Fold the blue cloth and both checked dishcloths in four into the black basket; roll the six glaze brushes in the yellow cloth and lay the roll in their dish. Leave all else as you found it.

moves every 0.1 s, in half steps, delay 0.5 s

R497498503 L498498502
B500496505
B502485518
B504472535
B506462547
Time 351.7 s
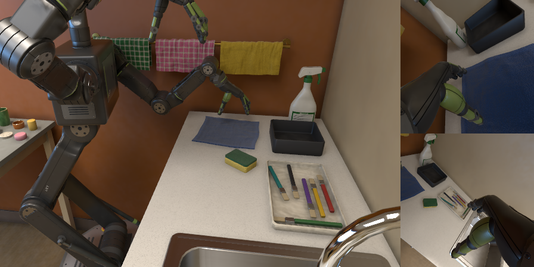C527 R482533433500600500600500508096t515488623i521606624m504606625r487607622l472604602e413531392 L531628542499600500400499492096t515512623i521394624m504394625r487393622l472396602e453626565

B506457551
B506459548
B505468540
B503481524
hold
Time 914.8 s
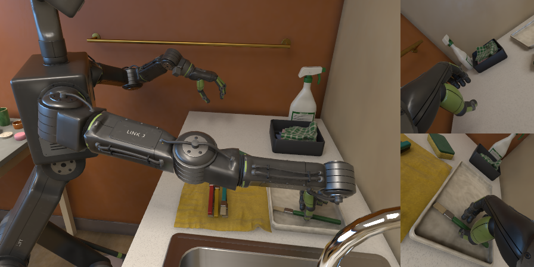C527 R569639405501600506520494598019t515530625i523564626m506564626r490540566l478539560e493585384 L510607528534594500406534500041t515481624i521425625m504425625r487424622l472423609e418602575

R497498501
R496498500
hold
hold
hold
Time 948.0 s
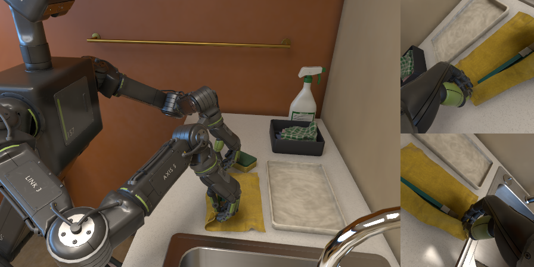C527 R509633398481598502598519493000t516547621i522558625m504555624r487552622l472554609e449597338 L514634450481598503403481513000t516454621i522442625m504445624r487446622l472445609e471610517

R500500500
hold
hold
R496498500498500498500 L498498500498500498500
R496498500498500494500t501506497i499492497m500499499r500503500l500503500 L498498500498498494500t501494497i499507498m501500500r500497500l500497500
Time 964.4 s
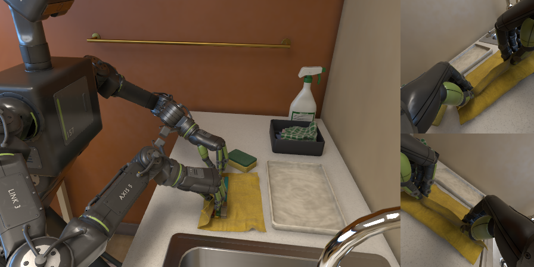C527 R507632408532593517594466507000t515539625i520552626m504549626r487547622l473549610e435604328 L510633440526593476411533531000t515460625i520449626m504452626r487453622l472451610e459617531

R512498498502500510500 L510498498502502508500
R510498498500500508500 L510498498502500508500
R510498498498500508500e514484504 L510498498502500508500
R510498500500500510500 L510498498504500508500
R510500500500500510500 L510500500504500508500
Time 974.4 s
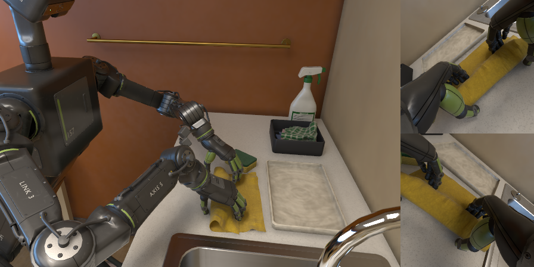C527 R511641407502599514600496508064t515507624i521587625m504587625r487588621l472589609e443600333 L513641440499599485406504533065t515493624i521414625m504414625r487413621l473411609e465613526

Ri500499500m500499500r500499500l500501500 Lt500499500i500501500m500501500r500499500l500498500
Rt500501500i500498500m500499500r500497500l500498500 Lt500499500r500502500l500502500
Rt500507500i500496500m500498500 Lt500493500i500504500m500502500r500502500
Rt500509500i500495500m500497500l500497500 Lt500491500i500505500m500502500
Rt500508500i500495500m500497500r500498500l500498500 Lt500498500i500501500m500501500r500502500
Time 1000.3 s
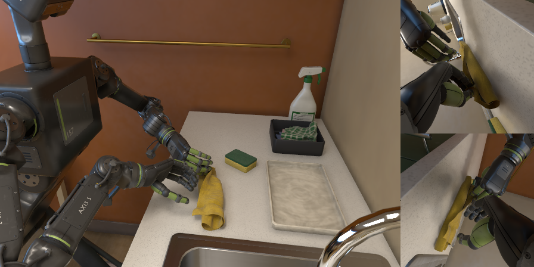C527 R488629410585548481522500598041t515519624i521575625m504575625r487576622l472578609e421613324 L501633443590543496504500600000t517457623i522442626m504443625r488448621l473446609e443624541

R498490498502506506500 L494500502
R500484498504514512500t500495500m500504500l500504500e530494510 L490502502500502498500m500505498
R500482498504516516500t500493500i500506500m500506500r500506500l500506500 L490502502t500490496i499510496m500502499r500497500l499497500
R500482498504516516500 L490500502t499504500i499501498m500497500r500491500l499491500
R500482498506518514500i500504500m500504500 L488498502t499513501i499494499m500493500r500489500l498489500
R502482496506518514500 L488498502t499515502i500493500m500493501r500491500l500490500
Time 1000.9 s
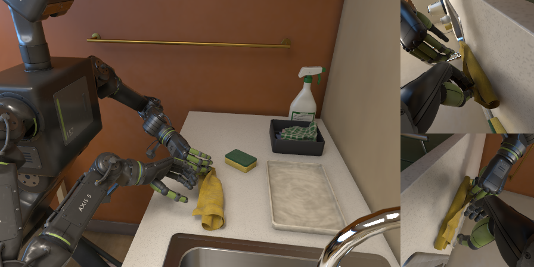C527 R488627410584551481522500597046t515516624i521578626m504578626r487579622l472581610e421612324 L501633443590542496504500600000t517457623i522442626m504443625r488448621l473446609e443624541

R502482496506518514500 L488498502i500493501r500494500
R504482496506518512500t500495500i500505500m500505500r500506500l500505499 L488496502t500508500i500494500m500495500r500494500l501494500
R504486496508518512500t500494500m500506500 L488496502500500502500t500511500i500489500m500490500r500489500l500489500
R506486496508518512500i500504500 L488496502r500490500l500490500
R506486496508518514500t500498500 L488494504500500504500
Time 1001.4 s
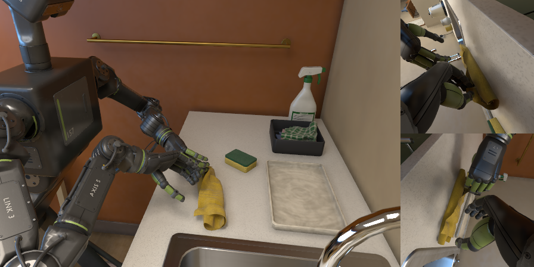C527 R488624408572563471537500593061t515509624i521585626m504585625r487585622l472588610e429611328 L498634443591542495505500600011t516464623i521439625m504438625r488439621l472437609e442625542

R506486496510516514500 L488492504502500504500
R506486496510516512500 L488490506502500504500
R506488496508516512500 L486490506500500506500
R506488496510516514500 L486486506500500506500e508486508
R506488496510516512500 L488488506500500504500e508486506
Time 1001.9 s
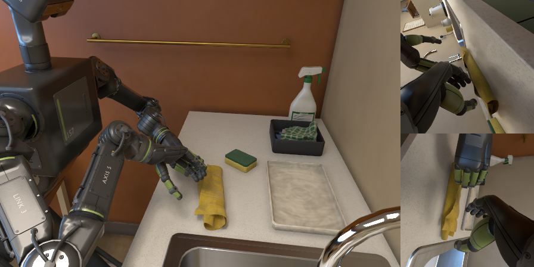C527 R489620407558574465553500585072t515503624i521590626m504591625r487591622l472591609e437610333 L495633444590543495505500600039t515480624i521426625m504426626r488426621l472423609e441625542

R504492498506510508500 L492492504500500502500
hold
hold
hold
hold
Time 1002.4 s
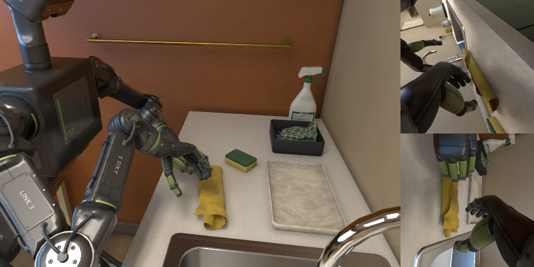C527 R491617406542584464565500576073t515503624i521590626m504591625r487591622l472591609e442609337 L492631446588547496505500600041t515481624i521425625m504425626r488424621l472422609e442622544

hold
R500500498 L500496498
hold
R498498498
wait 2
R504498504506508504500t500494500i500507500m500506500r500506500l500507497 L500488512500496508500
R512498510512516510500t500490500i500511500m500510500r500510500 L500478524498492518500
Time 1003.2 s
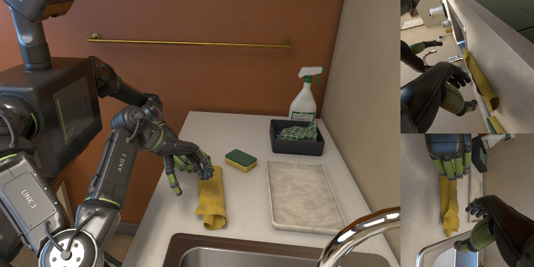C527 R491617406539585465567500574073t515503624i521590626m504591625r487591622l472591609e443609338 L492630446588548496505500600041t515481624i521425625m504425626r488424621l472422609e442621544

R516496512514518512500i500508500l500507497 L502474528498490520500
R514496512514518512500i500503500l499507497 L504476530500490520500
R512498512514520512500 L506478532500490520500
R514498514514520512500 L504478534500492520500
R514496514514518512500 L502476536498492520500
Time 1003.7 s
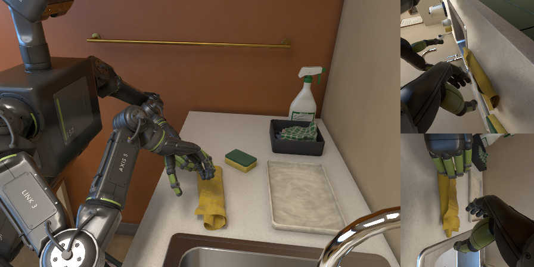C527 R492617406535587466570500571080t515499625i521595626m504595626r487595622l473593608e443609339 L492629448585552498503500600041t515481624i521425625m504425626r488424621l472422609e443620544

R512496514514518512500 L502478536498490520500
R512498514514518512500 L504482538500490520500
R514500514514518512500t500495499i500505499m500506500r500506500l500503498 L506484538500490520500
R514500514516518510500 L508486540498488520500
R512502516516520508500l500503498 L508486542496488520500
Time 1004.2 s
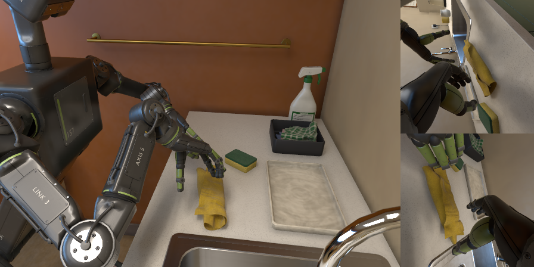C527 R496617410518595473582500557093t515493624i521601626m504601625r487601622l472601604e448610346 L493623457574567504494501600041t515481624i521425625m504425626r488424621l472422609e447611549

R510506516516520508500 L510486544496488520500
R510512518516520508500 L512486544494488520500
R512516518516520506500 L514488546494486522500
R512518518516520506500 L514490548494486522500
R512522518516520506500 L516490550494488520500
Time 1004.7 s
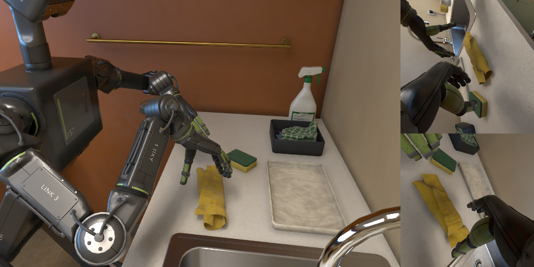C527 R500618415504599485591503542096t515488623i521604625m504606626r487607622l472601604e451611353 L495620468558581509483501599041t515481624i521425625m504425626r488424621l472422609e445602556

R510524520516520506500 L518490550496488520500
R510526520514520506500 L518490552496486522500
R510526520514518506500 L518494550494488520500
R506516512510510504500 L510496532496492512500
R500502502
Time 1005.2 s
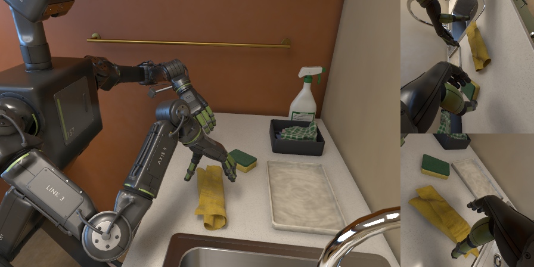C527 R503622421495600500597505524096t515488623i521604625m504607626r487607622l472601604e451615359 L498617482540591510471502596041t515481624i521425625m504425626r488424621l472422609e439593562

hold
hold
hold
hold
R498500500
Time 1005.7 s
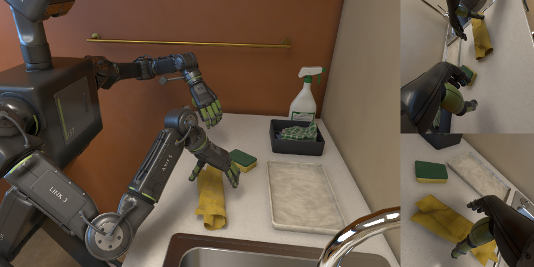C527 R506628427490599513599508511096t515488623i521604625m504607626r487607622l472602604e450621364 L502616493524597509461501592041t515481624i521425625m504425626r488424621l472422609e435588566

R496506498500500496500
R496510498
R496508498500500494500
R496508498500500494500
R496510498500500494500
R498510498
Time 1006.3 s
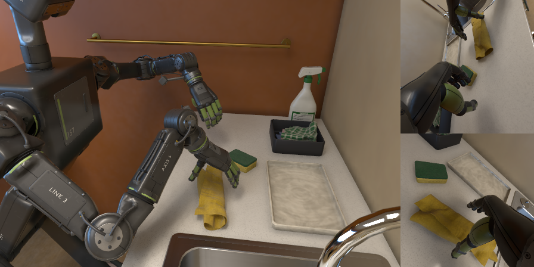C527 R506628426490599513599508511096t515488623i521604625m504607626r487607622l472602604e450621364 L502616493524597509461500592041t515481624i521425625m504425626r488424621l472422609e435588566

R498510498
R498510498
R498510498
R498510498
R498508498
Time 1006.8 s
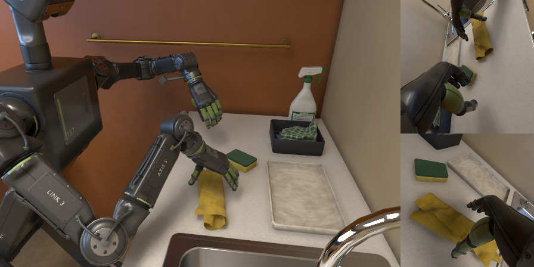C527 R506631426495599513599503511096t515488623i521604625m504607626r487607622l472602603e447623362 L502616493524597510461500592041t515481624i521425625m504425626r488424621l472422609e435588566

R498508498
R498510498
R498510498
R498508498
R496506498
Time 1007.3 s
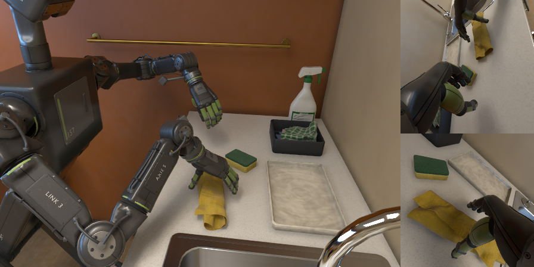C527 R506635426496599513599503511096t515488623i521604625m504607626r487607622l472602603e445625362 L502616493524597510461500592041t515481624i521425625m504425626r488424621l472422609e435588566

R496506498
R498506498
R498504498
R498504498
R498504500
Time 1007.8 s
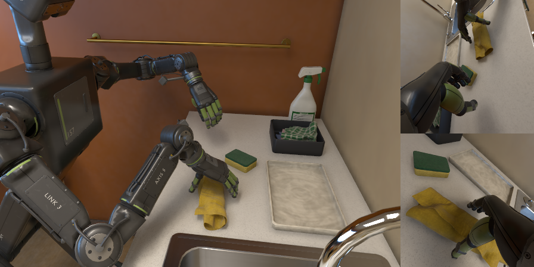C527 R506638426496599513599503511096t515488623i521604625m504607626r487607622l472603603e444626361 L502616493524597510461500592041t515481624i521425625m504425626r488424621l472422609e435588566

R498504500
R498502498
R498504498
hold
R498498498
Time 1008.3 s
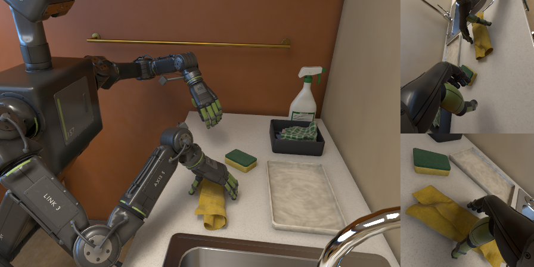C527 R506640426496599513599503511096t515488623i521604625m504607626r487607622l472603603e443627361 L502616493524597510461500592041t515481624i521425625m504425626r488424621l472422609e435588566

hold
hold
hold
hold
hold
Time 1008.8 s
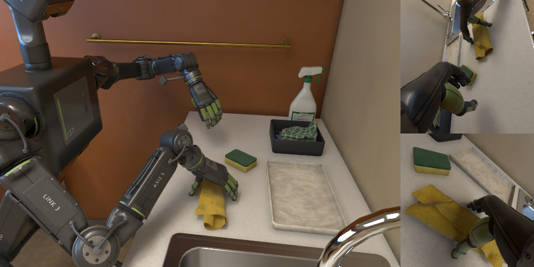C527 R506640426496599513599502511096t515488623i521604625m504606625r487607622l472603603e443627361 L502616493524597510461500592041t515481624i521425625m504425626r488424621l472422609e435588566

R496498498502500498500t500504501i500499500m500499500r500496500l500499501
R494496498504500496500t500508503i500497501m500498500r500493500l500497502
R494496496502500496500t500511503i500496501m500497500
R494496496t500507502i500499500r500497500l500497501
Rt500501499i500498499m500495500r500497500l500497501
R496498500i500498499m500490500r500496500l500496502
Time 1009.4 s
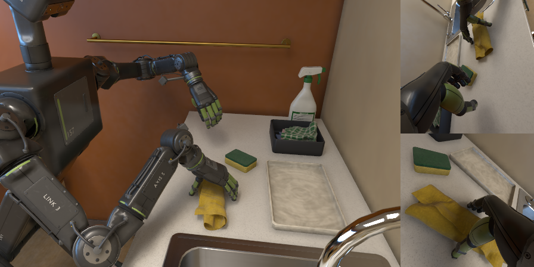C527 R506640426496599513599503511096t515488623i521604625m504607625r487607622l472603603e443627361 L502616493524597510461500592041t515481624i521425625m504425626r488424621l472422609e435588566

R494498500t500499499i500497500m500495500r500496500
Rt500502499i500495500m500495500r500496500l500499501
R494498498t500504500m500495500r500496500
Rt500504500i500497500r500496500l500497501
R496498498t500505500i500496500m500495500r500496500
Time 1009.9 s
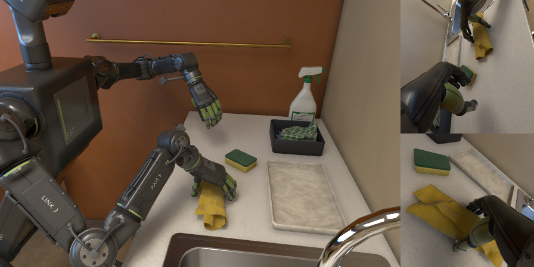C527 R505640426498599514599500511086t515498625i521598626m504601625r487599622l473595607e442628360 L502616493524597510461500592041t515481624i521425625m504425626r488424621l472422609e435588566

R496498498i500496500m500495500r500496500l500495501
R494498498t500504500i500496500m500495500r500496500
Rt500501500i500501500m500500499r500495500
Rt500505500i500498500m500499500r500495500l500497500
Rt500504500i500496500m500496500
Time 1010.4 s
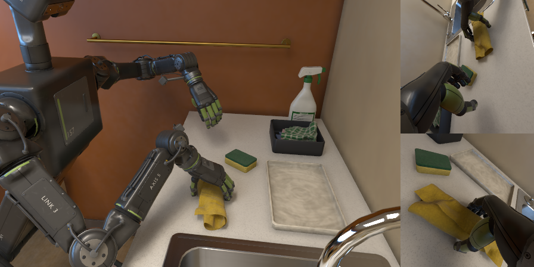C527 R504640426498599514599500511076t515501625i521592626m504592625r487592622l473592608e441628360 L502616493524597510461500592041t515481624i521425625m504425626r488424621l472422609e435588566

Rt500504500i500496500
Rt500503500i500496500
Rt500504500i500499500r500496500l500497500
Rt500509500i500496500m500498500r500495500
Rt500509500i500496500l500497500
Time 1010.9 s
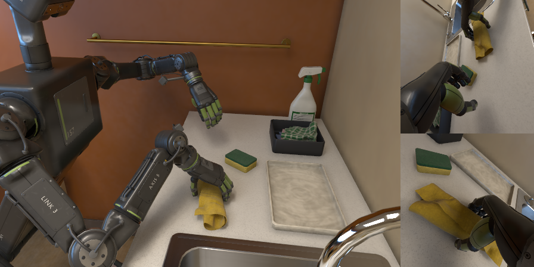C527 R504640426498599514599500511065t515507624i521588626m504588625r487585622l473586609e441628360 L502616493524597510461500592041t515481624i521425625m504425626r488424621l472422609e435588566

Rt501508500i500495500m500497500r500496500l500497500
Rt501507499i500495500m500495500r500496500l500496500
Rt500504499r500495500l500495500
Rm500497500r500496500l500496500
Rt500502500m500498500r500496500l500497500
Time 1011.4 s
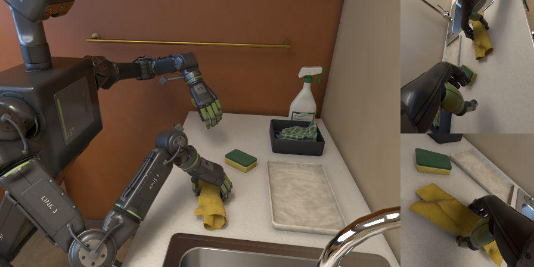C527 R504640426498599514599500511053t515515625i521582626m504583625r487580622l473582609e441628360 L502616493524597510461500592041t515481624i521425625m504425626r488424621l472422609e435588566

Rt500502500
Rt500501500
Rl500499500
hold
R496500498500500496500r500500499l500501500
R494500498500500494500t500501500i500499500r500499499l500501500
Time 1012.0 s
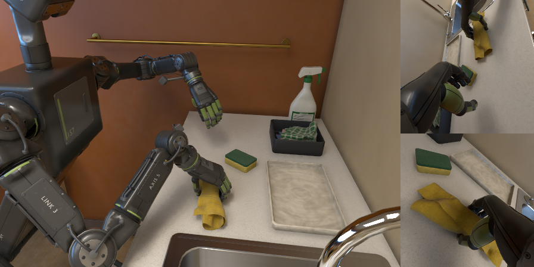C527 R504640426498599514599500511046t515517624i521580626m504578625r487575622l473576609e441628360 L502616493524597510461500592041t515481624i521425625m504425626r488424621l472422609e435588566

Rt500506500i500496500m500499500r500498500l500499500
Rt500510499i500494499m500497499
R498500498
Ri500494499r500498500l500499500
hold
